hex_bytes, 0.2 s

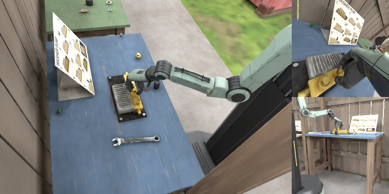R 37 886 699, 0 100 -1, -80 0 60, 25, tips 18 33 148, 31 77 150, 7 77 149, -13 52 68. Base. Camera 1817, 9 80 60, 99 -11 0

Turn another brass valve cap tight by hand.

7F68008027FA7FAAF3E95800800800800800800800800800800800800800800800
